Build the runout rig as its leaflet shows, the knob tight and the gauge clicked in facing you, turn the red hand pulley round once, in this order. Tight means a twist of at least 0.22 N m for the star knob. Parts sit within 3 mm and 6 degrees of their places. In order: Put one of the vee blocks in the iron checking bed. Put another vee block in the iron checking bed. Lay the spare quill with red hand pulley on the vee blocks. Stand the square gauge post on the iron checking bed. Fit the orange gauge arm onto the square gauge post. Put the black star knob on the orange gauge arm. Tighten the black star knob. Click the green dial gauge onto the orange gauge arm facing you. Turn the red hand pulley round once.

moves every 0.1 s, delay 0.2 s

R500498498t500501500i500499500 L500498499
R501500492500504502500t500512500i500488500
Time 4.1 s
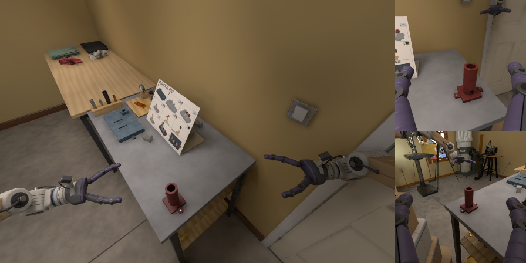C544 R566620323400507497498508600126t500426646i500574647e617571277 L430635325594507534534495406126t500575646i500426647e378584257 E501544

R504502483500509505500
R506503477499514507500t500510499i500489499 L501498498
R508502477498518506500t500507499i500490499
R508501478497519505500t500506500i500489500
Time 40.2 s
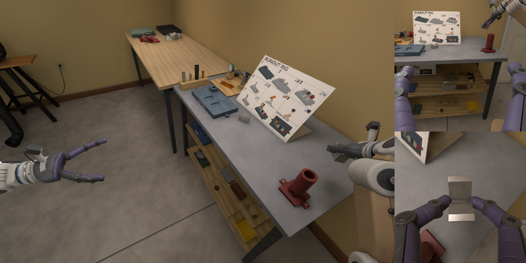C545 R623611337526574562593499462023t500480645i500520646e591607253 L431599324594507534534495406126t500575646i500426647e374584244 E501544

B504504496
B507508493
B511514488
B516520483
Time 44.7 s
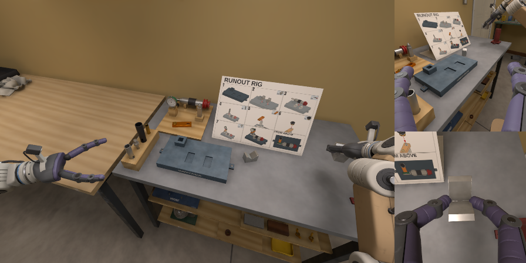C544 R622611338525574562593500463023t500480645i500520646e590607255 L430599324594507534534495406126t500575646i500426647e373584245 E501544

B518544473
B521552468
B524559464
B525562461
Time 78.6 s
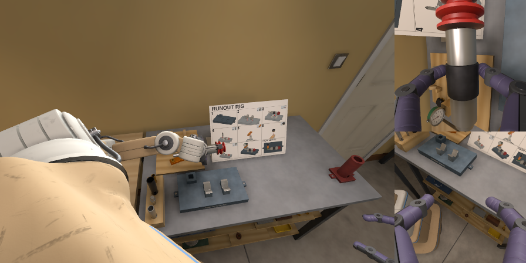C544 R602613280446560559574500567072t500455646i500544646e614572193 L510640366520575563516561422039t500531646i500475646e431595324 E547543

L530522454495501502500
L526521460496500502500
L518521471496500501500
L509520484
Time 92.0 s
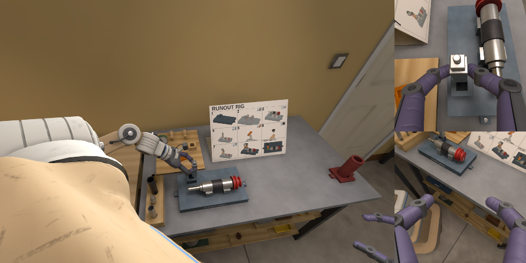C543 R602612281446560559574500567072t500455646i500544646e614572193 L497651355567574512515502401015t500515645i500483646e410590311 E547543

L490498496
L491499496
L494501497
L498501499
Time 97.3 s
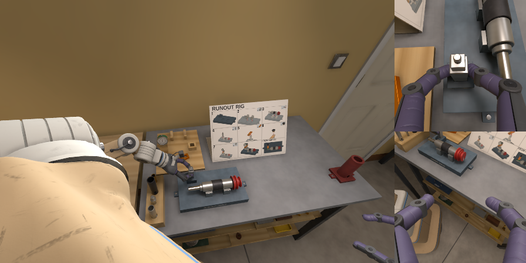C543 R602612281446560559574500567072t500455646i500544646e614572193 L493662355567573512515502401015t500515646i500484646e410593307 E547543

L500500498500501500500
hold
hold
L500501498t500480491i500532483
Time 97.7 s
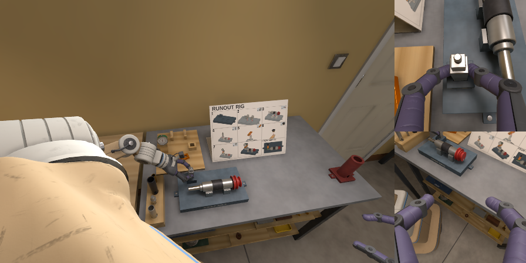C543 R602612281446560559574500567072t500455646i500544646e614572194 L493662355568573512515502401015t500515646i500484646e411594307 E547543

Lt500493498i500512496
Lt500501500i500499500
Lt500503500i500497500
Lt500505500i500496500
Lt500511500i500491500
Lt500509500i500490500
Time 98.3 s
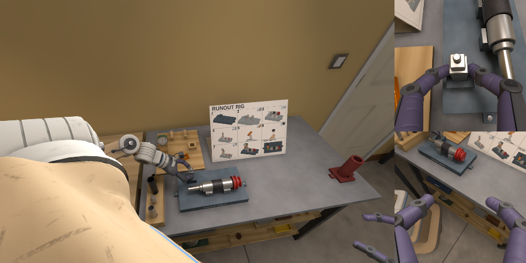C543 R602612281446560559574500567072t500455646i500544646e614571194 L493663355568573512515502401020t500517646i500481646e411594308 E547543

Li500495500
hold
hold
hold
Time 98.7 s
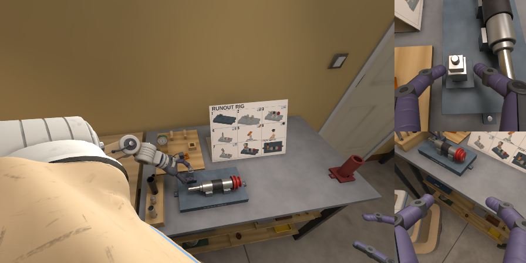C543 R602612281446560559574500567072t500455646i500544646e614572193 L493663354567573512515502401038t500527646i500473646e411594307 E547543

hold
L493489498
L486480497t500506500i500495500
L479474499500499501500
L476474506499497502500t500504500
L473483522498492506500e490480514
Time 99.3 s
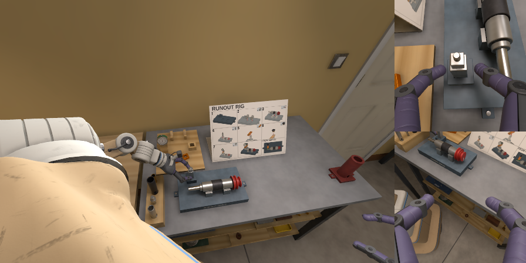C543 R602612281446560559574500567072t500455646i500544646e614572193 L491661354567573512515502401039t500528646i500472646e408591307 E547543

L471493539496487510500
L470500550495485512500
L470503552495485513500
L476509544496487511500
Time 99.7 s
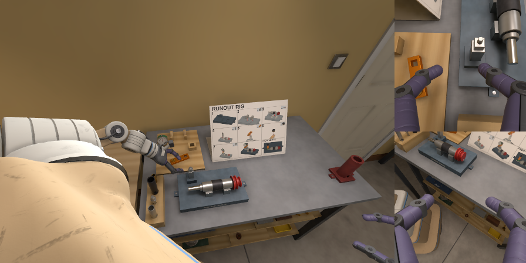C543 R602613281446560559574500567072t500455646i500544646e614572194 L480653363560578516525501403048t500533646i500468646e404584311 E547543

L485515532497490509500
L496520517499494505500
L503521507
L504513501
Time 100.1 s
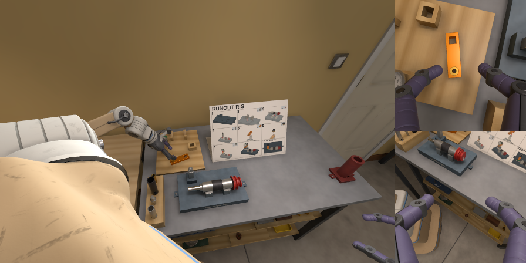C544 R602613281446560559574500567072t500455646i500544646e614572193 L470658381545587520542499409048t500533646i500468646e410581323 E547543

L502504499
hold
hold
L504508501
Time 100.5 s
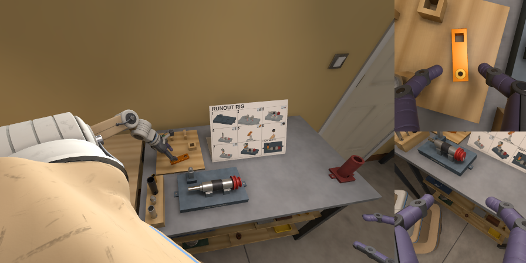C543 R602613281446560559574500567072t500455646i500544646e614572193 L470664384543588521544500410048t500533646i500468646e414584324 E547543

L509518504
L511522505500500501500t500495499i500508499
L510521504t500497500i500503500
L508518503t500493499i500511498
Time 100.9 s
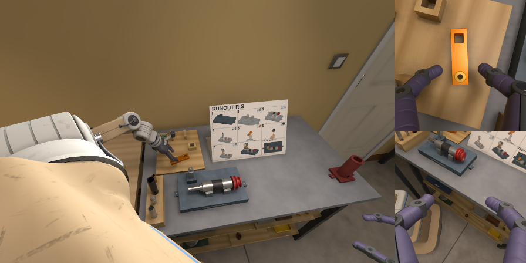C543 R602613281446560559574500567072t500455646i500544646e614572193 L472668385543588521543500410048t500533646i500468646e418586325 E547543

L507515502500500500500t500500501i500499501
L504508501
hold
hold
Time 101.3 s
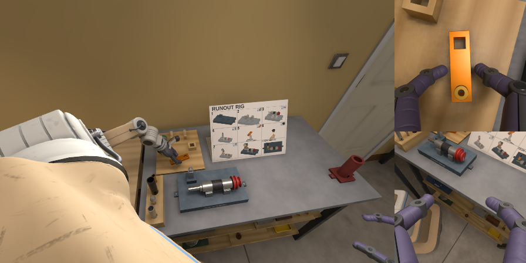C543 R602613281446560559574500567072t500455646i500544646e614572193 L476676387542588520543500410035t500527645i500475646e426590327 E547543

L500498499t500495500i500505500
hold
Lt500494500
Lt500495500i500505500
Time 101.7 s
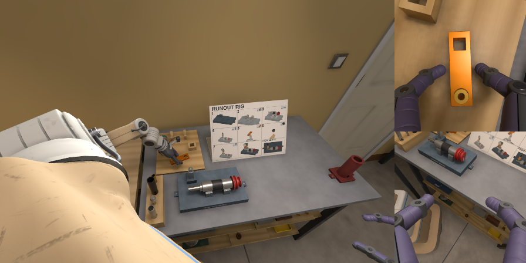C543 R602613281446560559574500567072t500455646i500544646e614572193 L476677387542588521543500410036t500527646i500474647e427590328 E547543

Lt500494500i500505500
Lt500494500i500505500
Lt500494498i500508498
Lt500484493i500524490
Lt500475488i500536481
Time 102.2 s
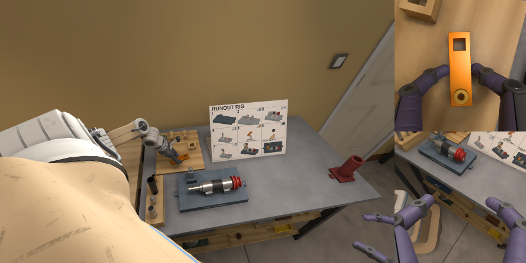C543 R602613281446560559574500567072t500455646i500544646e614572193 L476677387542588520543500410026t500521647i500479647e427590328 E547543

Lt500481492i500528487
L500498498t500488495i500520492
Lt500488496
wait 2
L500489498
L499480498
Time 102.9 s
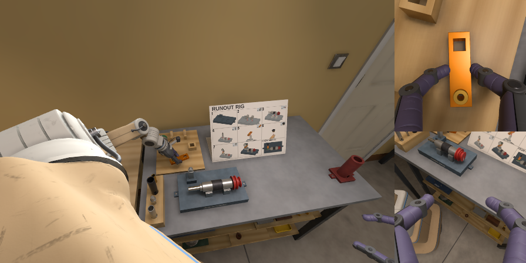C543 R602613281446560559574500567072t500455646i500544646e614572193 L476677387542588521543500410024t500521646i500480646e427590328 E547543

L497471497
L494468496
L490463494t500484494i500523490
L487462492t500481492i500527487
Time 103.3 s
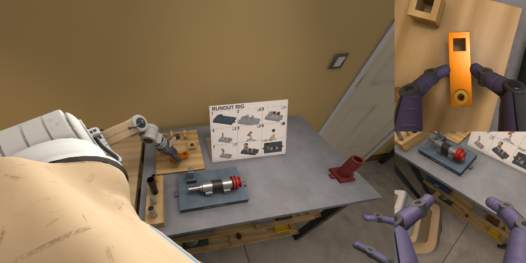C544 R602613281446560559574500567072t500455646i500544646e614572193 L476673387542588521544500410024t500521646i500480646e423588327 E547543

L487466492t500479491i500531485
L490475493t500476489i500534482
L495485496t500474487i500537479
Lt500472486i500539478
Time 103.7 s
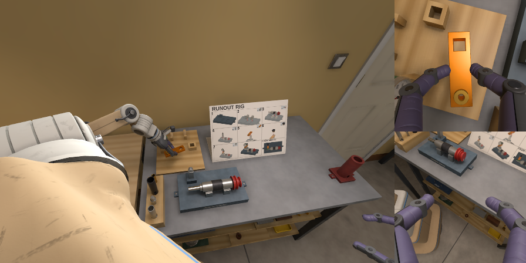C543 R602613281446560559574500567072t500455646i500544646e614572193 L471657384542588521544501410024t500520646i500480646e413582325 E547543

Lt500473487
hold
R499498498
R499493498e499495503 L500493498e502495501
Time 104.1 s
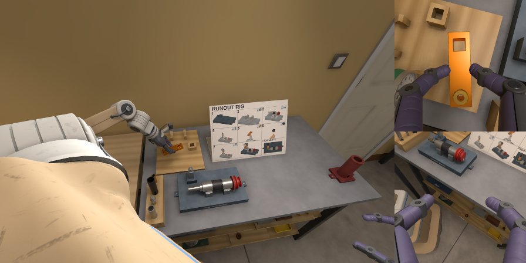C543 R602613281446560559574500567072t500455646i500544646e614572193 L470654384542588521544500410023t500520645i500480646e411580325 E547543

R499485498e499488504 L500485498e503490500
R500477498e499481504 L500476498e504486499
R499473498e499478504 L500471498e504484499
R499473498e499477504 L500471498e505483499
